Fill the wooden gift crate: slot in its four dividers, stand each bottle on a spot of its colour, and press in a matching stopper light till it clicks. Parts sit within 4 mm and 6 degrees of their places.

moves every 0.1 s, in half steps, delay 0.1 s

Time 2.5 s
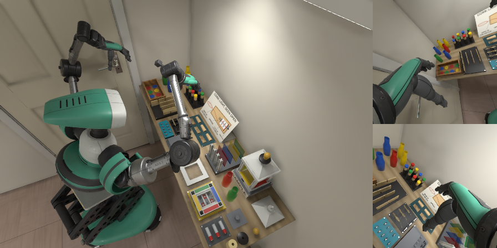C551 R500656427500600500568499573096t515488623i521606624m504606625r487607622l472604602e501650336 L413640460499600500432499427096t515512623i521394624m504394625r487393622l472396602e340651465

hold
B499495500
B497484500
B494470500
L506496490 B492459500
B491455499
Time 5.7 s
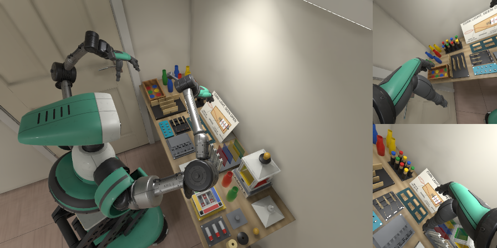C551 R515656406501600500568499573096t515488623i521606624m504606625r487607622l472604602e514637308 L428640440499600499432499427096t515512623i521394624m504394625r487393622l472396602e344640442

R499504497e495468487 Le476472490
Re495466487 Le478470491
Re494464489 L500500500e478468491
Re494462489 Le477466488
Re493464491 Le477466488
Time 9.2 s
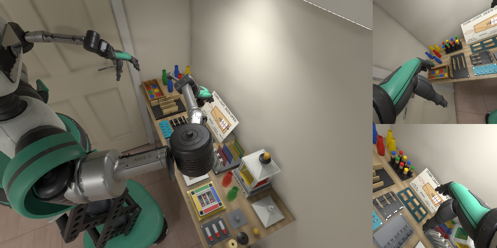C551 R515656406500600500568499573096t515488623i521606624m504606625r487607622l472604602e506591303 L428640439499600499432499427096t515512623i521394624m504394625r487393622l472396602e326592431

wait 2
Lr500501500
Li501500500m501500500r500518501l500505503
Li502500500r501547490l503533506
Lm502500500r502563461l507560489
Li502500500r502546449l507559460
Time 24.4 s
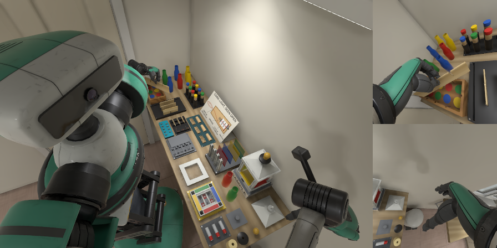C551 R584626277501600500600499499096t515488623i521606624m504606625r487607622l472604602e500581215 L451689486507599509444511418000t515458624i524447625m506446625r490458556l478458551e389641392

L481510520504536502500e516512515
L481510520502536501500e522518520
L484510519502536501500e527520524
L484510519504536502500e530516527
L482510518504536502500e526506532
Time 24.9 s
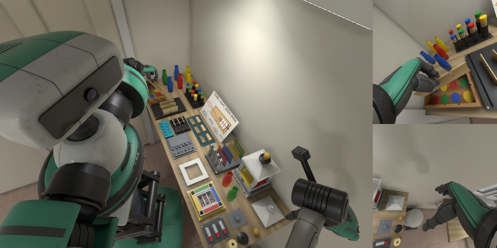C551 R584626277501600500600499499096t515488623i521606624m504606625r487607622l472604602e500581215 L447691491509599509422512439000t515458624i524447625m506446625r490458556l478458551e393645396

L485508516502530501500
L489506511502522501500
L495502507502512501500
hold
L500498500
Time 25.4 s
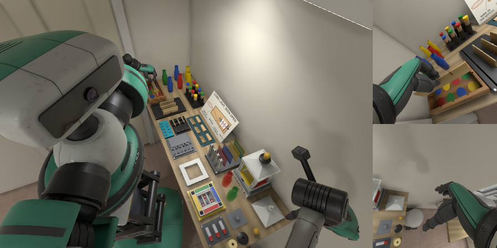C551 R584626277501600500600499499096t515488623i521606624m504606625r487607622l472604602e500581215 L443693495511599508409513460000t515458624i524447625m506446625r490458556l478458551e398645403

hold
hold
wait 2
L499506497499502502500
L499512493i493528484r500499500
L500516496
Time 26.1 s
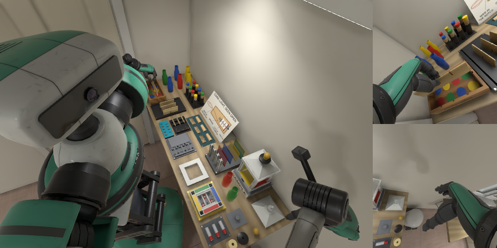C551 R584626277501600500600499499096t515488623i521606624m504606625r487607622l472604602e500580215 L443694495510599508409512461000t515458624i524447625m506446625r490458556l478458551e398645403

L501516498
L501510498
L501506498498500499500
L500510500494500498500
L499514502493500497500
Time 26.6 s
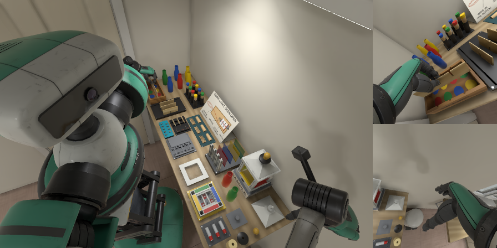C551 R584626277501600500600499499096t515488623i521606624m504606625r487607622l472604602e500580215 L443697494510599507409512461000t515458624i523446625m506446625r490457556l478458551e399646403

hold
hold
hold
hold
hold
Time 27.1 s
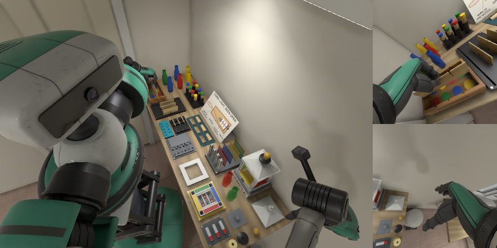C551 R584626277501600500600499499096t515488623i521606624m504606625r487607622l472604602e500580215 L443699494511599504409512460000t515458624i523446625m506446625r490457556l478458551e400646404

L499522502498500499500
L497542503
L499542502498502499500
L500532500t506462477i495522488m498521487
L500518500t502486495i498508497m499508497
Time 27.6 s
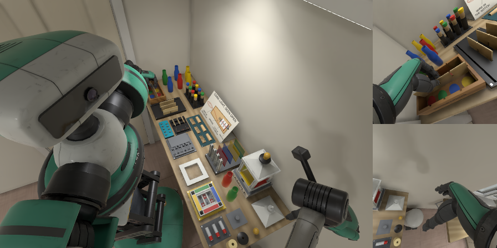C551 R584626277501600500600499499096t515488623i521606624m504606625r487607622l472604602e500581215 L443707495512599503409512461000t515458624i523446625m506447625r490457556l478458551e403648406

L500506500t500501500i500499500m500499500
L498502499t500501500
Lt500501500i500498500m500498500
Lt500501499i500498499m500498499
Lt500506499i500495499m500495499r500501501l500501501
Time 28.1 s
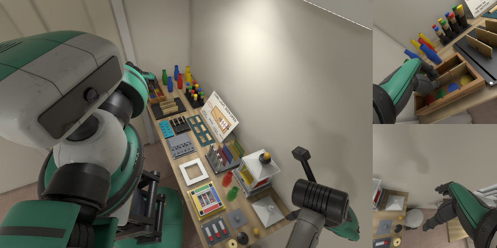C551 R584626277501600500600499499096t515488623i521606624m504606625r487607622l472604602e500581215 L443708495512599503409512461002t515461624i523444626m506444626r490457556l478458551e404648406

L500500500t500508499i500493499m500494499r500500503
Lt500506500i500496500m500496500r500502506l501502505
L500494500500498500500i500499501m500499501r500501504l501501503
L503476497500494500500t500500501r500503504l501501506
L506458491500488500500r500502503
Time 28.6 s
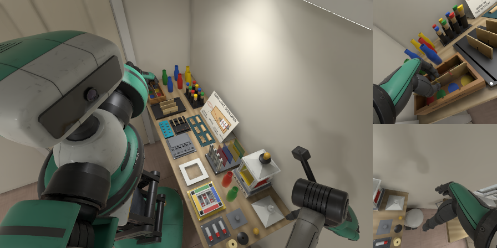C551 R584626277501600500600499499096t515488623i521606624m504606625r487607622l472604602e500581215 L443706494512599503410512459014t515468624i523439626m506439625r490459562l479460555e403648405

L509460482498478499500i500501500r500501503l500501504
L513472473498468499500l500500502
L517484470498464499500r500500502
L518490471498462499500r500499502
L519494473497462501500
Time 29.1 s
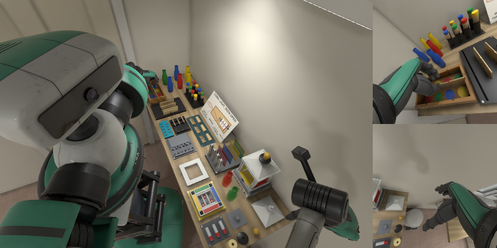C551 R584626277501600500600499499096t515488623i521606624m504606625r487607622l472604602e500580215 L447699488511599505425511435013t515467624i523439626m506439626r490460566l478461559e396649393

L518496471497462501500
L518498471500462500500
L518500471500462500500
L518500471497462501500
L518502471497462501500
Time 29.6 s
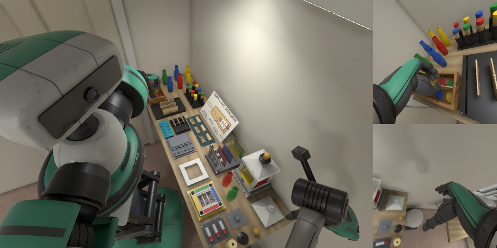C551 R584626277501600500600499499096t515488623i521606624m504606625r487607622l472604602e500580215 L452699480508599507453510412013t515467624i523439626m506439626r490460566l478460559e397655381

L518504473499462502500
L518504473499462502500
L518504471497462501500e538530470
L518502471497462501500e522516483
L518502473499462502500e508506497
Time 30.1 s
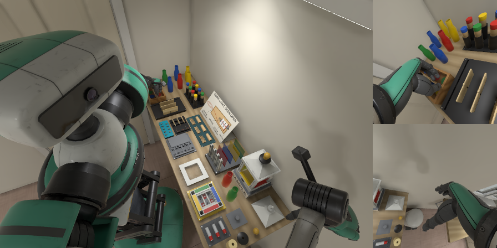C551 R584626277501600500600499499096t515488623i521606624m504606625r487607622l472604602e500580215 L457700472504600508487509401013t515467624i523439626m506439626r490460566l478460559e406663373

L518504473499462502500e502502505
L519502473499462502500e510506508
L519502473497462503500e514508512
L519504473497462503500e513504521
L519506473499464502500e506500528
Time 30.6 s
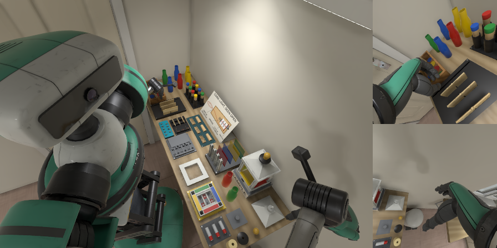C551 R584626277501600500600499499096t515488623i521606624m504606625r487607622l472604602e500580215 L462701464499600508523508403013t515467624i523439626m506439626r490460566l478460559e409664375

L516506476499470502500e503498529
L511506483497476501500e504498528
L506502491497486501500e504498517
L502502496e502500505
L501500498500500500500e499500502
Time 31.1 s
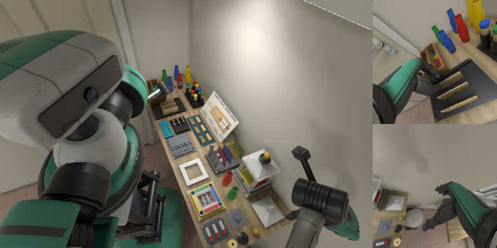C551 R584626277501600500600499499096t515488623i521606624m504606625r487607622l472604602e500580215 L464702460497600507540508409013t515467624i523439626m506439626r490460566l478460559e409664380

L500500500
hold
hold
hold
L500512500e491492507
L500526500e482486517
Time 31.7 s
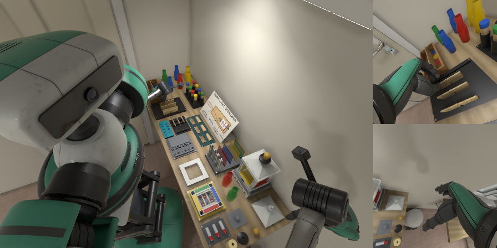C551 R584626277501600500600499499096t515488623i521606624m504606625r487607622l472604602e500580215 L464703460497600507540508409013t515467624i523439626m506439626r490460566l478460559e408663381

L500530500e483486515
L500526500t500497500i500503500m500503500e488490513
L500514500t500495500i500506500m500506500e489490511
L500506500t500495500e489492511
Lt500495500i500506500m500506500e493494508
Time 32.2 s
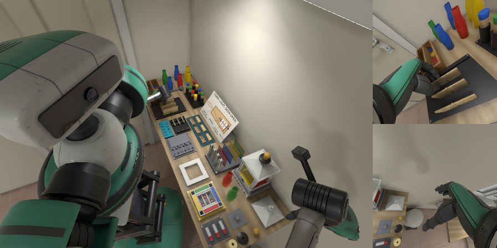C551 R584626277501600500600499499096t515488623i521606624m504606625r487607622l472604602e500580215 L464708460497600507540508409004t515463625i523444626m506444626r490460566l478460559e405660385

Lt500495500i500506500m500506500
Lt500499499i500502499m500501499
Lt502479491i498510495m499509494r500500498l501500499
L500496500t506461477i495519489m498518488r500500497l501500497
L500474500t509450464i493525484m498524484e485482520
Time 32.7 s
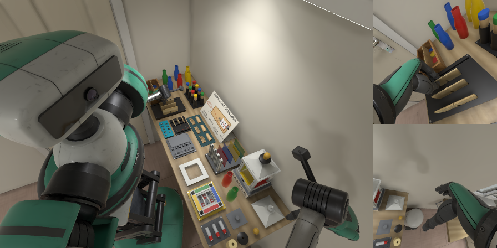C551 R584626277501600500600499499096t515488623i521606624m504606625r487607622l472604602e500580215 L464708460497600507540508409000t515460624i524448626m506447625r490460565l479460558e405660385

L499450502t509452466m498523484r500500497e478474532
L493438512i493526485m497524484r500500497l500500498e483478526
L483436526l500500498e495494511
L469444544501500503500r500500497l500499498e500494511
L458460561500500504500e496488520
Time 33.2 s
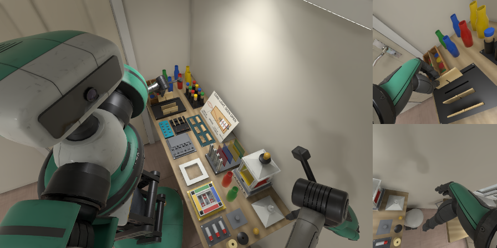C551 R584626277501600500600499499096t515488623i521606624m504606625r487607622l472604602e500581215 L460693466496600507540508409000t515459623i524447625m506447625r490460561l479460555e402656391

L448472574500500504500r500499497l500499498e493482527
L443482581502500505500e493480527
L440488584501500507500e495480528
L440494584501500507500r500499498l500499498e499480530
L443500582502500505500e502482531
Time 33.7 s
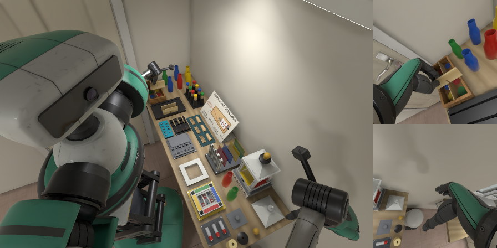C551 R584626277501600500600499499096t515488623i521606624m504606625r487607622l472604602e500580215 L445689488491599507539510409000t515459623i524447625m506447625r490459558l478459553e401650399

L446504580502500505500e504482532
L453510567502500505500r500499499
L464514550
L480510528
hold
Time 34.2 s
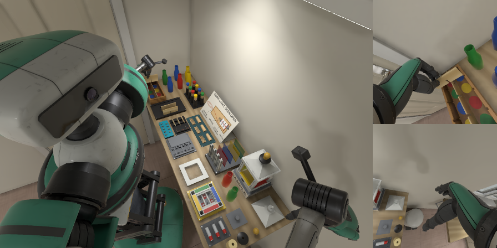C551 R584626277501600500600499499096t515488623i521606624m504606625r487607622l472604602e500580215 L434691504488599508539512409000t515459623i524447625m506447625r490458556l478458551e402647405

hold
hold
hold
hold
hold
L501506498500500504500
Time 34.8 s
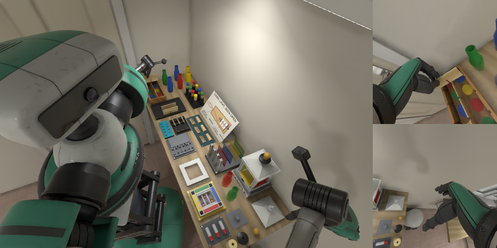C551 R584626277501600500600499499096t515488623i521606624m504606625r487607622l472604602e500580215 L434691504488599508539513409000t515459623i524447625m506447625r490458556l478458551e402647405

L503514499499498508500
L503518499500498506500
L503518499
L500518500
L500518500
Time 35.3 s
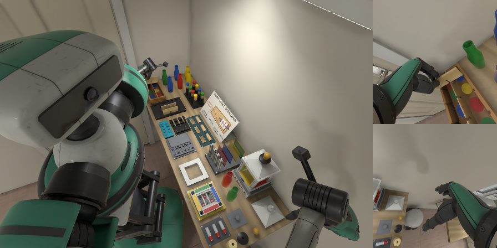C551 R584626277501600500600499499096t515488623i521606624m504606625r487607622l472604602e500580215 L434696504484598508539514409000t515459623i524447625m506447625r490458556l478458551e404648406

L500512500
L500506500501500498500
L496510498504500491500
L491514496506500485500t509454467i493527484r499499499
L493510497
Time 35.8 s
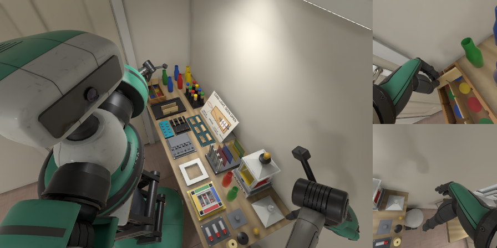C551 R584626277501600500600499499096t515488623i521606624m504606625r487607622l472604602e500580215 L434699504489599510540514409000t515459623i524447625m506447625r490457556l478458551e403650403

L498502499502500496500
L500500500
hold
hold
hold
L501518498
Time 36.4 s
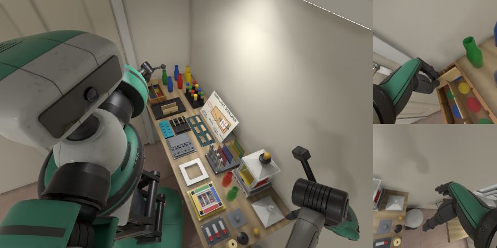C551 R584626277501600500600499499096t515488623i521606624m504606625r487607622l472604602e500580215 L434700503491599511540514409000t515459623i523447625m506447625r490457556l478458551e403650402

L501538498e503506497
L500542500502502501500e503506497
L500534500t506463478i495521488m498519488e505506498
L500518500t502486495i498508497m499507497
L498506499t500501500i500499500m500499500
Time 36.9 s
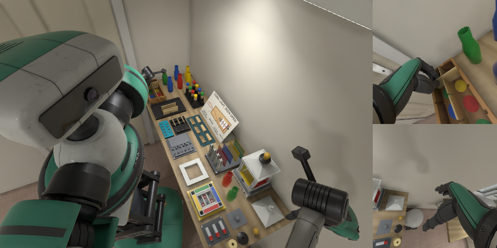C551 R584626277501600500600499499096t515488623i521606624m504606625r487607622l472604602e500581215 L434708503491599512539514409000t515459623i523447625m506447625r490457556l478458551e404652402

Lt500501500i500499500
Lt500501500i500498500m500498500
Lt500502500i500498500m500498500
Lt500505500i500495500m500495500r500501501l500501501
Lt500506500r500501502l500500503
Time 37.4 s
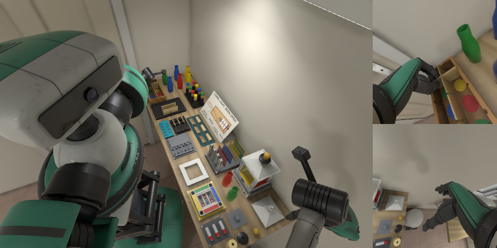C551 R584626277501600500600499499096t515488623i521606624m504606625r487607622l472604602e500581215 L434709503491599512539515409003t515462624i524444626m506444625r490457556l478458551e405652402

Lt500504501r500502506l500501504
Lr500501504l501503504
Lr501503504l501502505
Lr500501505
Ll501500503
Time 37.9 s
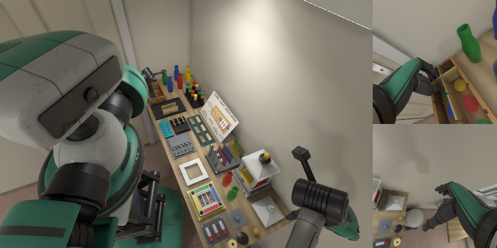C551 R584626277501600500600499499096t515488623i521606624m504606625r487607622l472604602e500580215 L434709503491599512539515409012t515467625i524440626m506440625r490460562l478461557e405652402

L503490499
L504470495
L508458486499500497500r500500501
L518458471
L533466451
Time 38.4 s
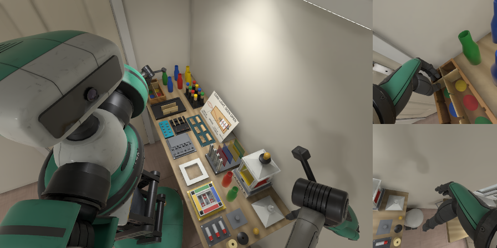C551 R584626277501600500600499499096t515488623i521606624m504606625r487607622l472604602e500580215 L435702501492599512540514409012t515467625i524440626m506440625r490460565l479461559e402651400

L548476431498500499500e490508472
L557488418497500497500e493510469
L560496412497500497500e498514467
L560502410497500497500e502518468
L562506411494500498500e505518472
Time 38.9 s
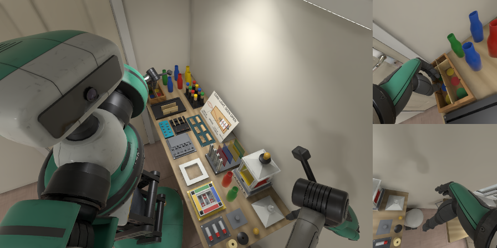C551 R584626277501600500600499499096t515488623i521606624m504606625r487607622l472604602e500580215 L449698480494599511540512409012t515467625i524440626m506440625r490460566l479461559e401655391

L562508411495500496500e497502490
L562510411e497498497
L555514417496500498500e506508491
L547516433e507506499
L533512455496500498500e505502504
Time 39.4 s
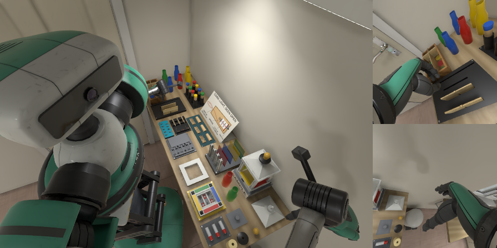C551 R584626277501600500600499499096t515488623i521606624m504606625r487607622l472604602e500580215 L465700457496600508540509409012t515467625i524440626m506440625r490460566l479461559e401656388

L515506480
hold
hold
L500500500
hold
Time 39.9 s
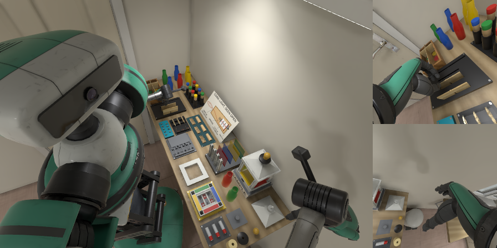C551 R584626277501600500600499499096t515488623i521606624m504606625r487607622l472604602e500580215 L468702453497600507540508409012t515467625i524440626m506440625r490460566l479461559e402656389

hold
hold
L498514499
L499528497501502498500
L499530497
L500526500t500496500i500504500m500503500
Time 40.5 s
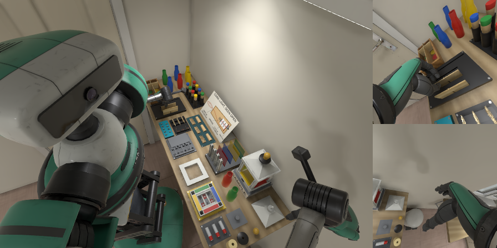C551 R584626277501600500600499499096t515488623i521606624m504606625r487607622l472604602e500580215 L467706452498600507540507409012t515467625i524440626m506440625r490460566l479461559e402657387

L500516500t500494500i500506500m500505500
L500506500t500494500i500506500m500505500
Lt500494500i500507500m500505500
L500500500t500494500m500505500
Lt501489496i499507497m499505497
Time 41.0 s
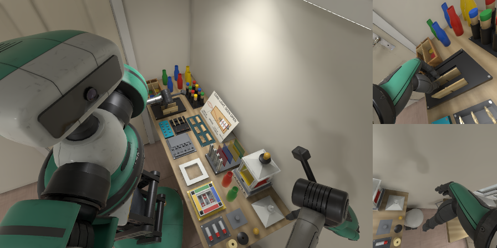C551 R584626277501600500600499499096t515488623i521606624m504606625r487607622l472604602e500580215 L468708452498600507540508409001t515462625i524446627m507446626r490460566l479461559e402657387

Lt504469484i496516492m499513492r500499498l500500498
L500498500t508453467i493524485m498521484r500500497
L500476500t509451463i492526484m497523484l501500497
L499454502t508451463i490527484m496524484r500500497e495494511
L492444510t509452465r500500497l501499497e493488517
